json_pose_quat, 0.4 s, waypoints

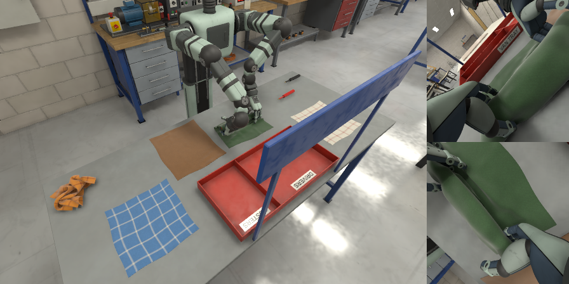R 432 -191 51, -97 10 -24, 24 -1 -97, 41, tips 13 13 105, 17 66 105, 3 66 105, -10 66 102. L 457 -19 19, -1 -11 -99, -99 10 0, 40, tips 13 -8 104, 17 -77 107, 3 -44 108, -10 -55 102. Base. Camera 1077 -709 770, -57 40 -72, 59 81 -1
{"right": {"position": [0.432, -0.191, 0.051], "rotation": [0.461, -0.581, -0.529, 0.412], "gripper": 0.041, "thumb": [0.013, 0.013, 0.105], "index": [0.017, 0.066, 0.105], "middle": [0.003, 0.066, 0.105], "ring": [-0.010, 0.066, 0.102]}, "left": {"position": [0.457, -0.019, 0.019], "rotation": [0.038, 0.670, -0.741, 0.036], "gripper": 0.040, "thumb": [0.013, -0.008, 0.104], "index": [0.017, -0.077, 0.107], "middle": [0.003, -0.044, 0.108], "ring": [-0.010, -0.055, 0.102]}, "base": [0.000, 0.000, 0.000]}

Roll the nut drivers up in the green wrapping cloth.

{"right": {"position": [0.433, -0.198, 0.054], "rotation": [0.460, -0.580, -0.530, 0.413], "gripper": 0.040, "index": [0.018, 0.066, 0.105], "middle": [0.003, 0.067, 0.105]}, "left": {"position": [0.458, -0.019, 0.019], "rotation": [0.038, 0.671, -0.740, 0.037], "gripper": 0.025, "thumb": [0.013, -0.020, 0.103], "index": [0.017, -0.078, 0.107], "middle": [0.004, -0.035, 0.103]}}
